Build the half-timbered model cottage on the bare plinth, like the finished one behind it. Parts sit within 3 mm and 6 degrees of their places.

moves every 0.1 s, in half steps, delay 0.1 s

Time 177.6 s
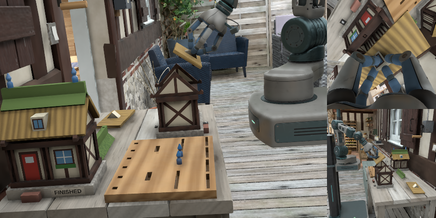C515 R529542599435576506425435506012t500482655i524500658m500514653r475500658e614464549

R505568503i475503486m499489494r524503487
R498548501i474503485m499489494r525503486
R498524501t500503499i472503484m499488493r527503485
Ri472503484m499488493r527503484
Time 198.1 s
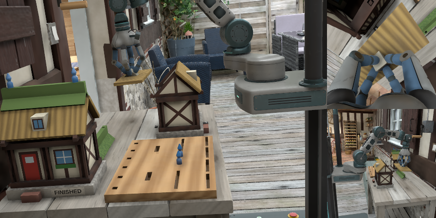C515 R468553625509600499401509514019t500480655i524500657m500518654r475500657e532477631

R569464424495494473500
R567478428496496470500
R561494433496496467500
R549506443496496467500
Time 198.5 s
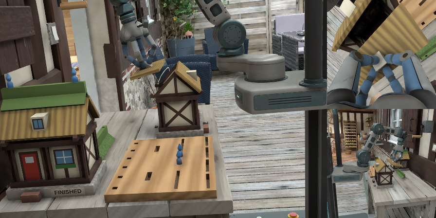C515 R481548612526596498404526510019t500480655i524500657m500518654r475500657e532472627

R535516460496496467500
R522522476496498467500
R509526489496500467500
R503524497497500471500t500504499m499490496
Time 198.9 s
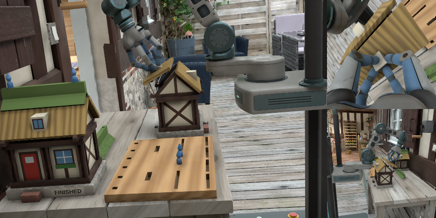C515 R488552604550586495414551507019t500480654i524500657m500518654r475500657e518472611

R501514502499500483500
hold
Rm499490495r525500486
Rm499490495
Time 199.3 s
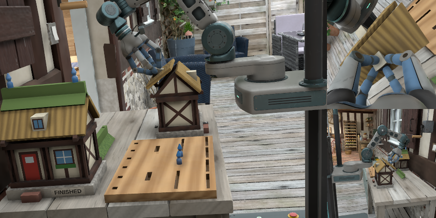C515 R488553604557582494418557507019t500480655i524500657m500518654r475500657e514475606

R499502498502498499500m499490495
R500508500504496489500m499490495
R501514502505494481500i476499486m499490495
R502518499503494479500m499490495
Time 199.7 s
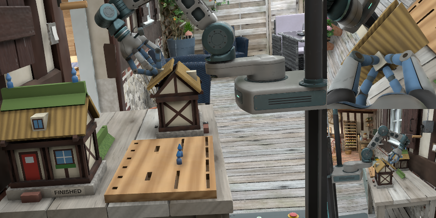C515 R488555604563578498422563506019t500480655i524500657m500518654r475500657e510477605

R504518499500496482500m499490495
R504514499500498487500t500503499i476499487m499490495
R503510495501500492500i476499487m499490495r525499486
R502506496500502497500i476499487m499490496r525499486
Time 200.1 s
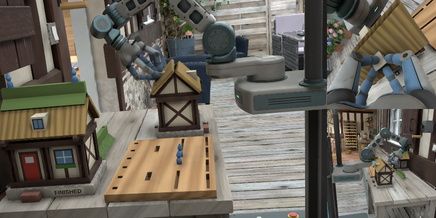C515 R489558604570571499429570505019t500480655i524500657m500518654r475500657e505481603

R503504497497502500500i476499487m499490496r525499486
R503504500496504501500m499490496r525499486
R501506502496504501500i476499486m499490495r525499486
R501506502i476499486m499491495r525499486
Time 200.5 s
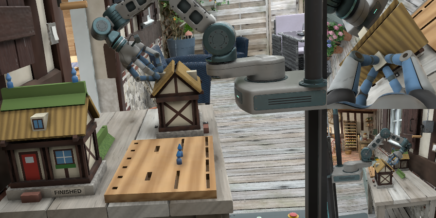C515 R490559604571571495430571505019t500480655i524500657m500518654r475500657e506482603

Rm499491495r525499486
Ri476499486m499491495r524499486
Ri476499486m499491495r524499486
Ri476499486m499491496r524499487
R499500498501500502500i476499486m499491496r524499487
R499498498i476499486m499491496r524499487
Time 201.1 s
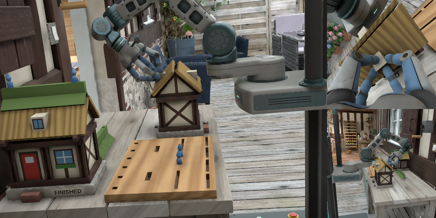C515 R490559604571570495430571505019t500480655i524500657m500518653r475500657e505482602

R497496497501498502500i476499486m498491496r524499487
Ri476499486m498491496r524499487
R500500497498500501500i476499486m498491496r524499486
R503502500497502500500i476499486m498491496r525499486
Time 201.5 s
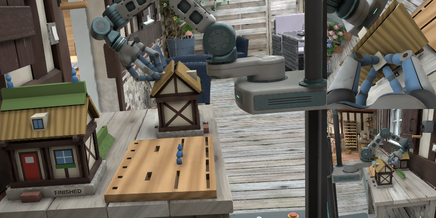C515 R489558603570571497429571505019t500480655i524500657m500518654r475500657e506481602

R503504503497504500500i476499486m498491496r525499486
R503504503497504500500i476499486m498491496r525499486
Ri475499486m498491496r524499486
Ri475499486m498491496r524499486
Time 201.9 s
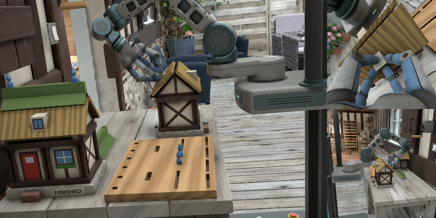C515 R490559604570571494429571506019t500480655i524500657m500518654r475500657e506482602

Ri475499486m498491496r525499486
Ri476499486m498491496r525499486
R500502500t500502499i482499491m499494497r518499491
Rt500501500i495500498m500498499r505500498
Rt500499500i501500500m500501500r499500500
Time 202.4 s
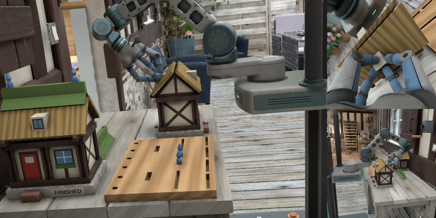C515 R490559604570571493430571506019t500480655i524500657m500518654r475500657e506482603

Rt500496500i503500500m500504500r497500500
Rt500494501i505500500m500507501r495500500
Rt500487502i509500500m500513503r491500500
Ri507500500m500512503r493500500
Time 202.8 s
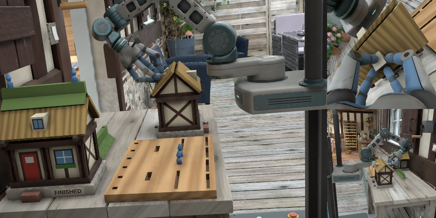C515 R490559604570571493430571506031t500473656i530500657m500524654r470500657e506482603

Rm500510502r496500500
Rm500506502
hold
R498498501500500503500
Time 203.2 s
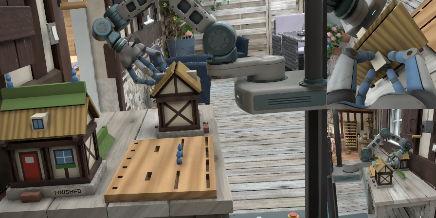C515 R490559604570571493430571506048t500466657i534500657m500533657r466500657e506482603

R497490503502500514500
R496484501502500524500
R497480503502500527500
R498482501502500527500e535480560
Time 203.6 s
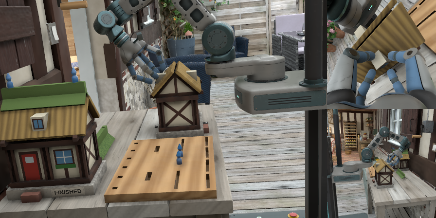C515 R489557604561579495421562506050t500466657i534500657m500534658r466500657e509478606

R500482500502502524500i499500500m500498499e538486557
R502476499500502518500t500503499i494500498m500493498r505500498
R497472490497498515500t500499500i499500500m500499500r501500500
R485488466496492514500t500503500i495500499m500495499r505500499
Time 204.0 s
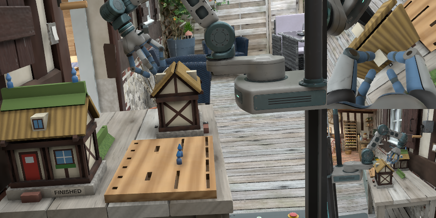C515 R488552603546588496412547506045t500467656i531500656m500531656r468500656e518473615

R476510447493486514500t500505498i492500497m500492497r509500497
R466532432492478515500t500507498i490500496m500489496r511500496
R459544423491474518500t500498501i504500501m500505501r496500501e490526488
R453552419490472519500i508500503r492500503
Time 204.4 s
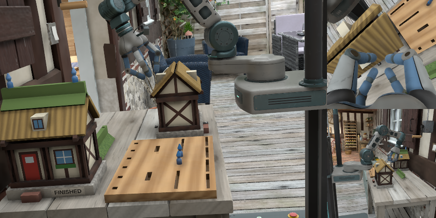C515 R482556591539592497408538493033t500472655i524500654m500523654r476500654e518475615

R446554423490470522500
R437554431491468523500
R429554437494468524500
R422556445494468524500
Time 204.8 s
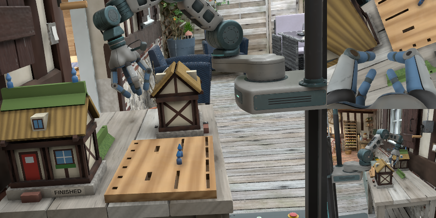C515 R469567576525597498408524470047t500467657i533500657m500533657r467500657e514484609

R418556452495468522500
R412556464496468524500
R409556472498468523500
R408556481500472521500
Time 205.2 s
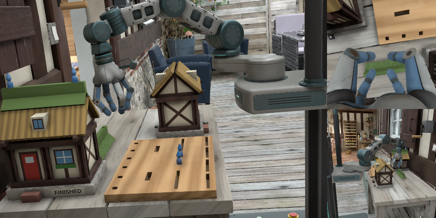C515 R449581566509600500416507446048t500467657i533500657m500533657r467500657e505500598

R413558487500476518500
R437552493502484514500
R461540497502492509500
R483520499501496504500
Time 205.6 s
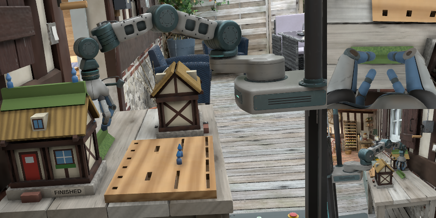C515 R435592563500600500424501436048t500467657i533500657m500533657r467500657e499510593

hold
R498500501
hold
R500504500
